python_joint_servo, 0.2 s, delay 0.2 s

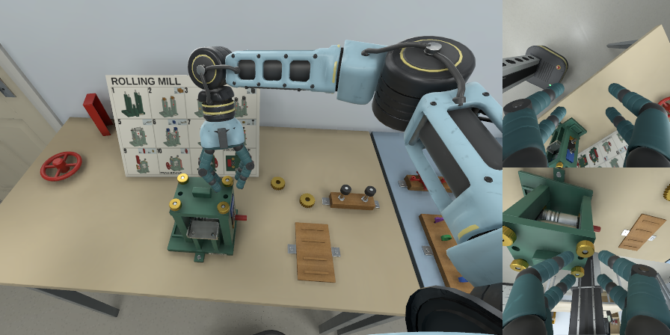R joints 96 20 -102 78 -60 93 -28, 432 -57 1061, -43 5 -90, -11 -99 0, 30, tips 18 -23 131, 19 23 131, -19 23 131, -19 -23 131. L joints 120 99 -104 125 -84 105 58, 335 399 1128, -1 -1 -100, 87 50 -1, 56, tips 19 36 131, 19 -36 131, -19 -36 131, -19 36 131. Torso joints 793. Base. Camera 127 -19 1487, 60 -17 -78, -28 -96 0
right.servo_j([1.672, 0.353, -1.780, 1.360, -1.040, 1.631, -0.491])
right.gripper.move(0.030)
right.move_thumb(0.018, -0.023, 0.131)
right.move_index(0.019, 0.023, 0.131)
right.move_middle(-0.019, 0.023, 0.131)
right.move_ring(-0.019, -0.023, 0.131)
left.servo_j([2.097, 1.725, -1.822, 2.189, -1.470, 1.837, 1.009])
left.gripper.move(0.056)
left.move_thumb(0.019, 0.036, 0.131)
left.move_index(0.019, -0.036, 0.131)
left.move_middle(-0.019, -0.036, 0.131)
left.move_ring(-0.019, 0.036, 0.131)
torso.move(0.793)
base.move(0.000, 0.000, 0.000)

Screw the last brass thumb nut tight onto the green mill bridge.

right.servo_j([1.738, 0.164, -1.850, 1.370, -1.290, 1.805, -1.429])
left.servo_j([2.099, 1.724, -1.820, 2.190, -1.468, 1.838, 1.010])
left.move_ring(-0.019, 0.037, 0.131)
